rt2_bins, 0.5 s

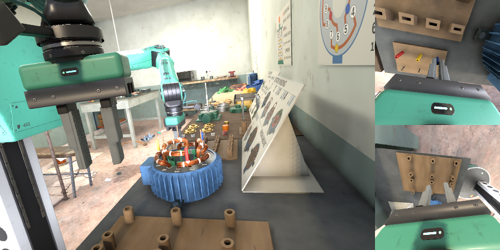R 569 -342 1033, 1 0 -100, -96 -26 -1, 32. L 500 212 850, 0 -1 -100, -1 -100 1, 7. Base. Camera 749 -571 1122, -25 94 -23, 97 22 -13

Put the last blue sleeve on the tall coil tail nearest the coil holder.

0 128 128 128 128 128 128 180 132 107 183 128 128 128 254 128 128 128
